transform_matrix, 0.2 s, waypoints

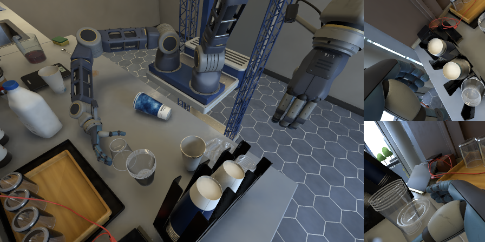R 732 150 99, -49 85 -20, 87 50 0, 81, tips 13 -16 100, 18 95 101, 3 95 102, -10 96 99. L 519 524 395, -14 -3 -99, -98 -13 14, 50, tips 12 -8 104, 18 -71 105, 3 -71 105, -11 -71 102. Camera 846 536 637, -50 -42 -75, -67 74 3
right matrix: -0.104 0.865 -0.490 0.732 0.176 0.501 0.847 0.150 0.979 0.002 -0.204 0.099; gripper: 0.081; thumb: 0.013 -0.016 0.100; index: 0.018 0.095 0.101; middle: 0.003 0.095 0.102; ring: -0.010 0.096 0.099
left matrix: 0.131 -0.981 -0.142 0.519 -0.991 -0.128 -0.029 0.524 0.010 0.144 -0.989 0.395; gripper: 0.050; thumb: 0.012 -0.008 0.104; index: 0.018 -0.071 0.105; middle: 0.003 -0.071 0.105; ring: -0.011 -0.071 0.102

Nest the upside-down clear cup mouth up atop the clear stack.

right matrix: -0.105 0.865 -0.490 0.733 0.175 0.501 0.847 0.152 0.979 0.003 -0.204 0.066; thumb: 0.013 -0.017 0.099; middle: 0.003 0.096 0.102; ring: -0.010 0.095 0.099
left matrix: 0.131 -0.981 -0.142 0.519 -0.991 -0.128 -0.029 0.524 0.010 0.145 -0.989 0.395; middle: 0.004 -0.070 0.105
